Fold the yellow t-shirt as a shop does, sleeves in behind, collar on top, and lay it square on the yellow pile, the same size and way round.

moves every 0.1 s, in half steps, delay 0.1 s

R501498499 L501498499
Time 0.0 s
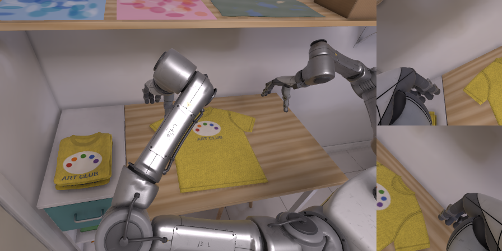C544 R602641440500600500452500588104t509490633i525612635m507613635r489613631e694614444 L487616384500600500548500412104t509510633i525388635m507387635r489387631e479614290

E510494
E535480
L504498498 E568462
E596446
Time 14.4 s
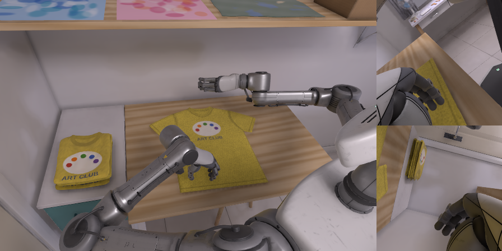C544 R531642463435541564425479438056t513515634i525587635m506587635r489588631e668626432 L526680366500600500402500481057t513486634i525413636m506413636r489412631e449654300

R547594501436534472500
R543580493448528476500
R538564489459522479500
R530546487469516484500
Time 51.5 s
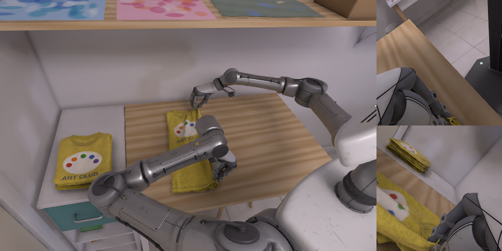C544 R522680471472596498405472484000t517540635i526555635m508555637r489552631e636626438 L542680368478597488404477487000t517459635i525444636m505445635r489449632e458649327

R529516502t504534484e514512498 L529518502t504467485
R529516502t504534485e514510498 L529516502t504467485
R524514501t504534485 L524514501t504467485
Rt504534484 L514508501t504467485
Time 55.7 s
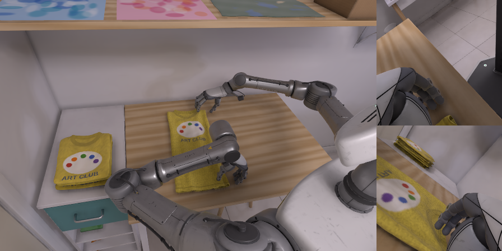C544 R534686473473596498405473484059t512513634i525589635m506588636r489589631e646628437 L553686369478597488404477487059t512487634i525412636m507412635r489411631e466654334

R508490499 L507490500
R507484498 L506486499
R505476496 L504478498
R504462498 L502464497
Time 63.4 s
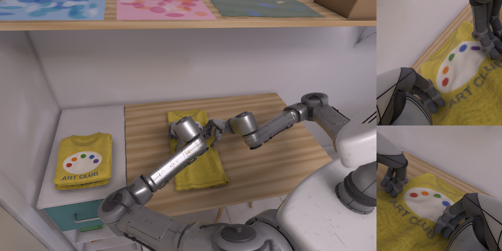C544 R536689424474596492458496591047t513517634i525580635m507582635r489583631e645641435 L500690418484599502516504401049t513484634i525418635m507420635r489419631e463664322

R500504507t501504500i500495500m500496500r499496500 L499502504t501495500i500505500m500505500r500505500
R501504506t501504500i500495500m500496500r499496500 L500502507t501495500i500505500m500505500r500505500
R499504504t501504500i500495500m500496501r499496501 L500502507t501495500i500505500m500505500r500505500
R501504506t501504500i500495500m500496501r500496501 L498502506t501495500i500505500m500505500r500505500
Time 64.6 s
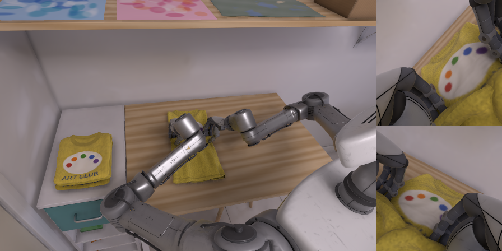C544 R536689428474596492458496591019t515528634i525561636m507566635r489566631e645640435 L499690422484599502516505401017t515470635i525435636m507439636r489438631e464663324

R499504504t501506500i500494500m500496500r500496501 L499504504t501493500i500506500m500506500r500505500
R500506507t501508499i500494499m500495500r500495500 L501504506t501492499i500506499m500507499r500505500
R500506507t501508499i500494498m500495500r500495500 L500504507t501497499i500507499r500505500
R501506506t501508499m499495500r500495500 Li500507499r500505500
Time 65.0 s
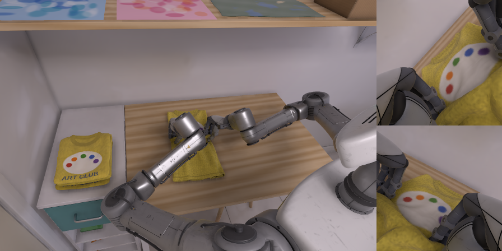C544 R535689430474596492458496591009t516533635i525555636m507560635r489561631e645639435 L499689423484599502516505401009t516467635i525441636m507444637r489444632e465663325

Rt501503499m499495500r500496500 L500504503
Rm500495500r499496500 Lt501493499i499503499
Rm500495500r499496500 Lt502481495i498507497m499506497
Rt502513497i498497499m500498499r500496500 Lt504469490i497513494m499509495
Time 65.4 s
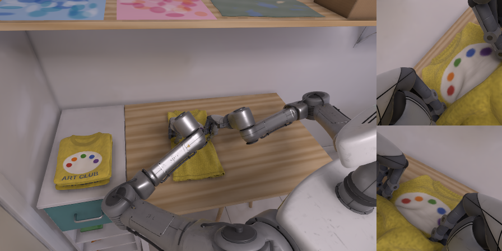C544 R535689431474596492458496591006t515532635i526553635m506556636r489556631e645639435 L499689424484599502516505401007t515469635i525445636m507446636r489449632e465662326

Rt503525492i496491496m499496496 Lt504464486i496517492m499512494
Rt504535487i495485493m499493495 Lt504465486
Rt504534486i496483492m499491495 Lt504465486
Rt504533486 Lt504465485i497517492
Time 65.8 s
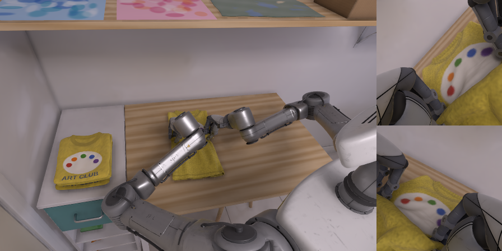C544 R535689431474596492458496591002t516536634i526554635m506556635r489552631e645639435 L499690424484599502516505401004t516466635i524447635m509446637r489449632e465662326

Rt504533486 Lt504465485
Rt504532486 Lt504465485
Rt504532486i498481491 Lt504464485
Rt504532486m500490495 Lt504464485
Rt504532486 Lt504464485i498518492
Rt504532486 Lt504464485
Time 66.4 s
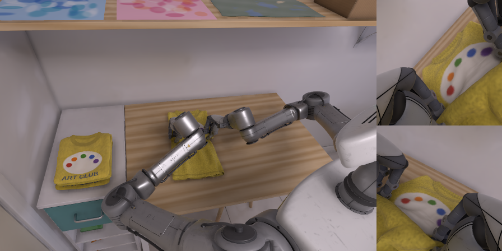C544 R535689431474596492458496591002t516538634i524555636m507556635r489552631e645639435 L499690424483599502516505401003t516465635i522447635m509446637r489449632e465662326

Rt504532486 Lt504464485
Rt504532486 Lt505464485
Rt504532486 Lt505463485
Rt504532486 Lt505463485
Rt504532486 Lt505463485
Rt504532486 Lt505463485
Rt504532486 Lt505463485
Rt504532486 Lt505463485
Rt504532486 Lt505463485
R501504498t504532486 L501500498t505463484
R501494498t504532486 L500492500t505463484
R501482498t504532486 L500480500t505463484
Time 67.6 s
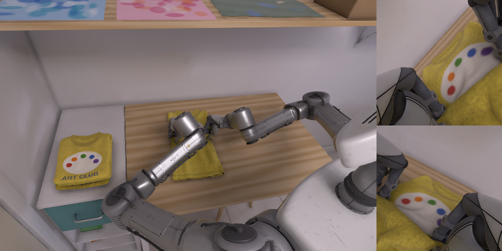C544 R535689431474596492458496591001t516538634i525555636m507556635r489552631e645639435 L499689424483599502516505401003t516465635i524447635m509445637r489449632e465662326

R503470500502500501500t504532486m499489495e501478506 L500466500503500500500t505463484
R503458500t504532486 L498456499t505463484
R503448500503500502500t504532486 L498448499503500500500t505463484e490472510
R503442500t504532486 L498442499503500502500t505463485
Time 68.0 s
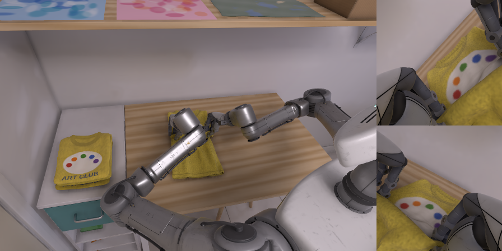C544 R535684431473596493458495591001t517538634i525555636m508557636r489552631e646635436 L498684425484599503516506401003t516465635i524447635m509445637r489449632e464660327

R502436501504500501500t504532486i495481491 L497436500503500502500t505463485
R502432501t504532486 L497432500504500501500t505463485
R500426500504500501500t504532486m498488494e497452508 L499426502t505463484
R500426500t504532486i493482492e495450506 L500426500503500500500t505463484i496518491
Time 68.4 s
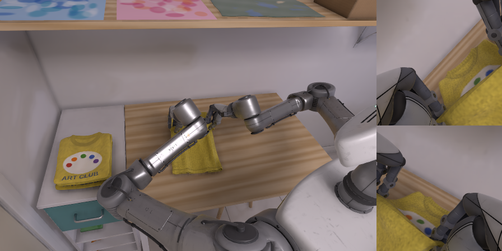C544 R536672432472596495459493591001t517538634i527554635m508557636r489552631e646628437 L498672425483598505516508402003t516465635i524447635m510445637r489449632e462654329

R500424500503500502500t504532486i493483492e499454504 L500424500504500501500t505463484
R502424501503500502500t504533486i493482492m498487494e498454503 L500424500504500501500t505463484
R500424500504500501500t504533486e499454502 L500426500504500501500t505463485e499480512
R499426502504500501500t504533486i494481491e497456500 L499426502504500501500t505463485e497458518
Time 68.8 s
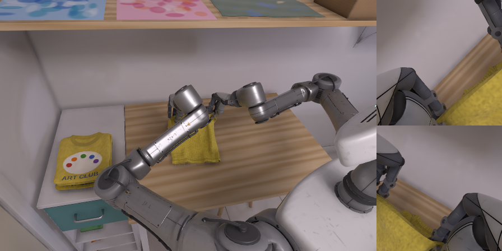C544 R536656432471596497459490591000t517539634i526553636m507557636r489552631e646618438 L498657426483598508516511402003t516465635i525447635m510445637r489449632e461646333

R499426502504500501500t504533486e499456502 L499428502t505463485
R500432500504500501500t504533486e497462500 L500430500503500502500t505463485
R500434500503500502500t504534485m500487493e498464499 L500434500504500501500t505464484
R500438500503500502500t504534485 L500438500t505464484
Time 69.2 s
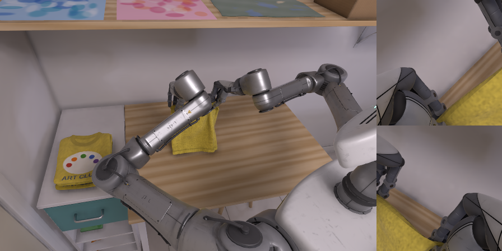C544 R535642433470596500459487590000t517539635i526553636m506557637r489552631e645609438 L498642426482598510516513402003t516465635i525447635m510445637r489449632e460638336

R500448500t504534485 L500448500503500500500t505464484
R500454500503500500500t504534485 L500454500t505464484
R500464500t504534485 L498464499503500500500t505464484
R501472498502500501500t504534485 L500474497t505464484
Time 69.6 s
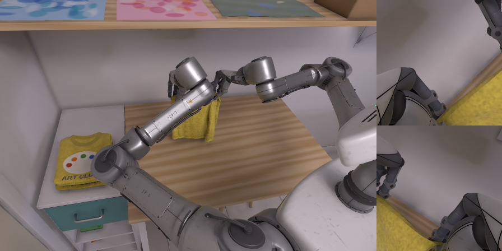C544 R535631434470595501459486590000t517539635i526553635m509556637r489552631e645602438 L498631427482598512516515402003t516465635i525447635m510445637r489449632e460631339

R500486497t504534485 L501486498502500501500t505464485
Rt504534485 L501494498t505464485
Rt504534485 Lt505464485
Rt504534485 Lt505464484
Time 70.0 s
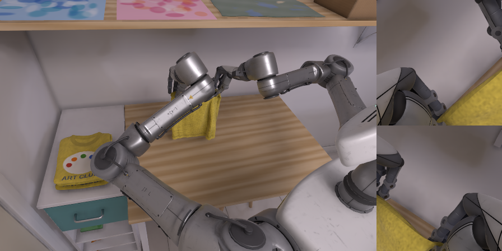C544 R535628434469595502459485590000t517539635i526553635m509556637r489552631e645601438 L497628427482597513516516403003t516465635i525447635m510445637r489449632e460629339

Rt504534485 Lt505464484
Rt504534485 Lt505464485
Rt504534485 Lt505464485
Rt504534485 Lt505464485
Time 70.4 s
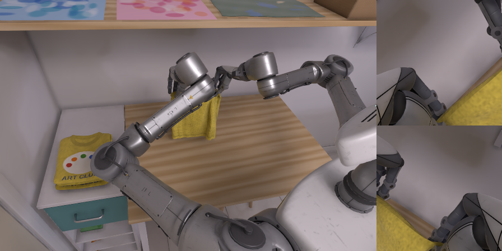C544 R535628434469595502459485590000t517539635i526553635m509556637r489552631e645601438 L497628427482597513516516403003t516465635i525447635m510445637r489449632e460629339

Rt504534485 Lt505464484
Rt504534485 Lt505464484
Rt504534485 Lt505464485
Rt504534485 Lt505464485
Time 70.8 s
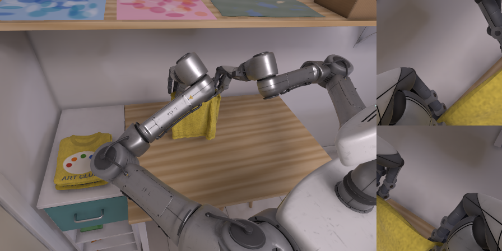C544 R535628434469595502459485590000t517539635i526553635m509556637r489552631e645601438 L497628427482597513516516403003t516465635i525447635m510445637r489449632e460629339

Rt504534485 Lt505464485
Rt504534485 Lt505464484
Rt504534485 Lt505464484
Rt504534485 Lt505464485
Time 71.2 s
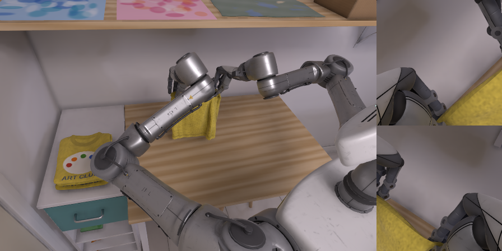C544 R535628434469595502459485590000t517539635i526553635m509556637r489552631e645601438 L497628427482597513516516403003t516465635i525447635m510445637r489449632e460629339

Rt504534485 Lt505464485
Rt504534485 Lt505464485
Rt504534485 Lt505464484
Rt504534485 Lt505464484
Rt504534485 Lt505464485 B501500509
Rt504534485 Lt505464485 B504501525
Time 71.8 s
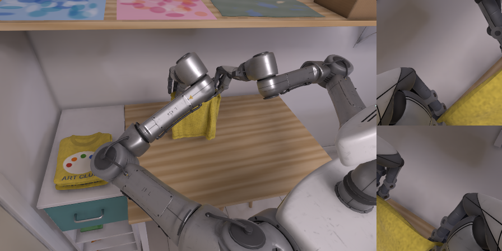C544 R535628434469595502459485590000t517539635i526553635m509556637r489552631e645601438 L497628427482597513516516403003t516465635i525447635m510445637r489449632e460629339

Rt504534485 Lt505464485 B507502541
Rt504534485 Lt505464484 B509503548
Rt504534485 Lt505464484 B508503543
Rt504534485 Lt505464484 B505502526
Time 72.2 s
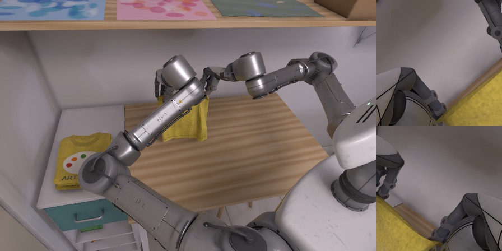C544 R520628429469595499451485586000t517539635i526553635m509556637r489552631e629601443 L483628419480597511526516405003t516465635i525447635m510445637r489449632e454629327

Rt504534485 Lt505464485
Rt504534485 Lt505464485
Rt504534485 Lt505464485
Rt504534485 Lt505464484
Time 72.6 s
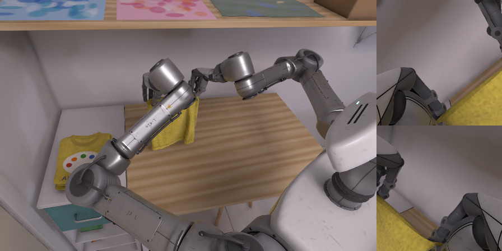C544 R513628426469595498447485583000t517539635i526553635m509556637r489552631e621601445 L476628414480597511530517406003t516465635i525447635m510445637r489449632e452629322

Rt504534485 Lt505464484
Rt504534485 Lt505464484
Rt504534485 Lt505464485
Rt504534485 Lt505464485
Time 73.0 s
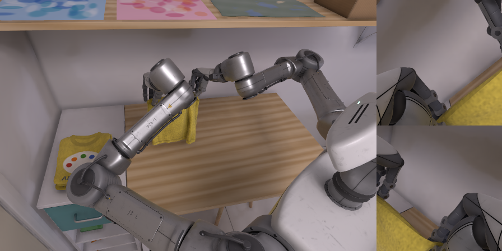C544 R513628426469595498447485583000t517539635i526553635m509556637r489552631e621601445 L476628414480597511530516406003t516465635i525447635m510445637r489449632e452629322

Rt504534485 Lt505464484
Rt504534485 Lt505464484
Rt504534485 Lt505464484
Rt504534485 Lt505464485
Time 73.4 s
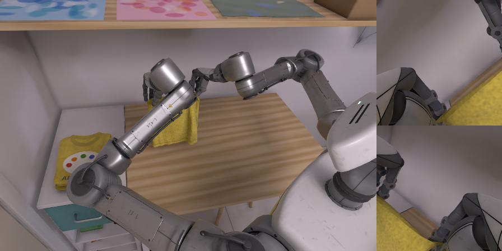C544 R513628426469595498447485583000t517539635i526553635m509556637r489552631e621601445 L476628414480597511530516406003t516465635i525447635m510445637r489449632e452629322

Rt504534485 Lt505464485
Rt504534485 Lt505464484
Rt504534485 Lt505464484
Rt504534485 Lt505464484
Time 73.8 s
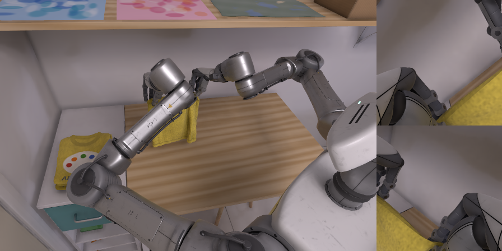C544 R513628426469595498447485583000t517539635i526553635m509556637r489552631e621601445 L476628414480597511530516406003t516465635i525447635m510445637r489449632e452629322

Rt504534485 Lt505464485
Rt504534485 Lt505464485
Rt504534485 Lt505464484
Rt504534485 Lt505464484
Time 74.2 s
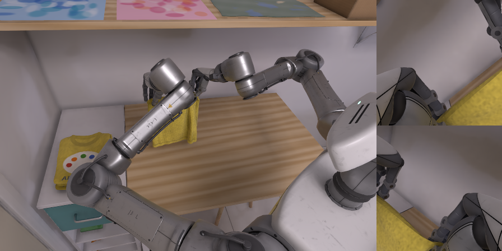C544 R513628426469595498447485583000t517539635i526553635m509556637r489552631e621601445 L476628414480597511530516406003t516465635i525447635m510445637r489449632e452629322

Rt504534485 Lt505464484
Rt504534485 Lt505464485
Rt504534485 Lt505464485
Rt504534485 Lt505464484
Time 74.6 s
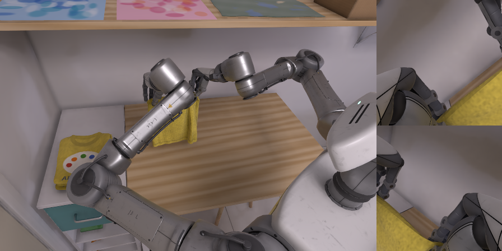C544 R513628426469595498447485583000t517539635i526553635m509556637r489552631e621601445 L476628414480597511530516406003t516465635i525447635m510445637r489449632e452629322

Rt504534485 Lt505464484
Rt504534485 Lt505464484
Rt504534485 Lt505464485
Rt504534485 Lt505464485
